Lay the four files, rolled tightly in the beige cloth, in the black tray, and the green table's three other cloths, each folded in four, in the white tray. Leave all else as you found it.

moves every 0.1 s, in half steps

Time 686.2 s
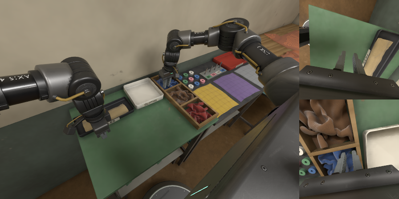C548 R532643408499600500417499445018e586552389 L458627313499600500442500581022e423535270

R501510498
R502522497
R502528497
R501530498501500498500e493510500
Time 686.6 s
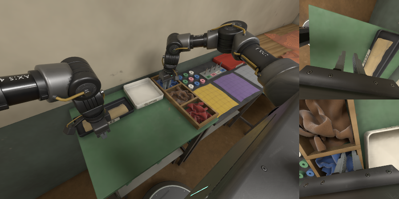C548 R533647408500600499417499445018e586555389 L458627313499600500442500581022e423535270

R500526500
R498522499
R500516500
R501512498
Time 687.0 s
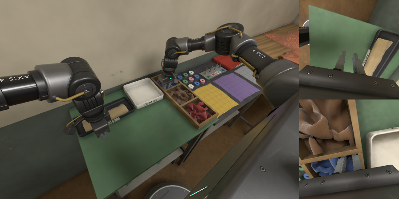C548 R533651408500600500417500444018e584557389 L458627313499600500442500581022e423535270

R500506500500500500497
R502506501500500500491
R502506501500500500491
R502506501500500500505
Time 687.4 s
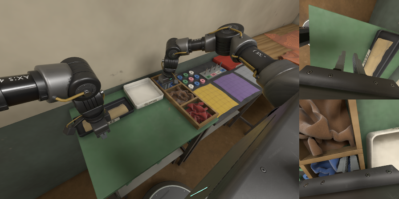C548 R533652408500600500417500444013e585557389 L458627313499600500442500581022e423535270

R500500500500500500510
hold
hold
R498500499
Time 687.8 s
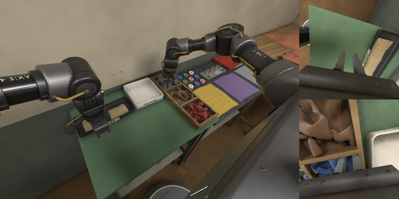C548 R533652408500600500417500445017e585557389 L458627313499600500442500582022e423535270

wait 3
R498502499
R498504499
hold
R498504499
hold
R498506499500500500495
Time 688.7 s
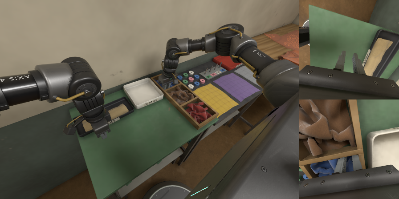C548 R533652408500600500417500445017e585558389 L459627313499600500442500582022e423535270

hold
hold
hold
hold
hold
